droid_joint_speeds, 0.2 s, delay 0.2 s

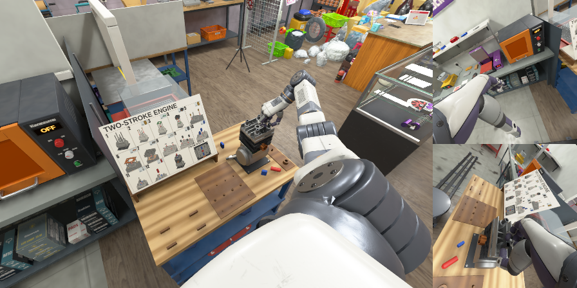R joints 29 53 28 38 59 -105 -106, 409 -667 241, 0 1 -100, 53 85 1, 9, tips 18 30 107, 18 65 108, 6 43 74, -10 40 66, -21 39 60. L joints -13 67 52 118 85 -95 16, 396 466 514, 0 -17 -98, -100 -1 0, 96, tips 15 12 123, 21 -106 124, 4 -106 125, -13 -107 122, -28 -104 102. Torso joints 904. Base. Head -44 47. Camera 108 -55 816, 49 -48 -73, -70 -72 0

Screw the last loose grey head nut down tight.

[-0.08, -0.02, 0.07, 0.10, 0.02, 0.00, 0.08, 0.97, -0.005, 0.025, 0.000, -0.002, -0.024, 0.000, 0.000, 0.000, 0.000, 0.000, 0.000, 0.000, 0.000, 0.000, 0.000, 0.00, -0.01, 0.01, 0.00, 0.00, -0.01, -0.01, 0.00, 0.000, 0.000, 0.000, 0.000, 0.000, 0.000, 0.000, 0.000, 0.000, 0.000, 0.000, 0.000, 0.000, 0.000, 0.000, 0.000, 0.000, 0.000, 0.00, 0.00, 0.00]
